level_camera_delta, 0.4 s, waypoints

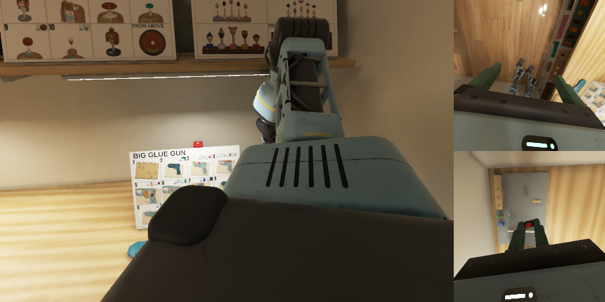R 215 479 636, 32 94 12, 34 1 -94, 19. L -476 232 -186, 0 100 0, -8 0 100, 110. Base. Head -70 34. Camera 661, 0 55 83, 100 0 0

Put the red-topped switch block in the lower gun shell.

R470482486499489499496 L500499500500500500500 B500500500 E500500
